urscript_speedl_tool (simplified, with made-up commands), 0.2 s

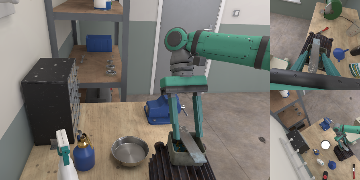R 172 374 460, 11 83 -55, -98 0 -19, 59. Camera 626, 2 46 89, 100 -5 0

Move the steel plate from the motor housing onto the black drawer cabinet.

speedl(in_tool([-0.010, 0.000, 0.018, 0.00, 0.00, 0.00]), a=5)
rq_move(138)
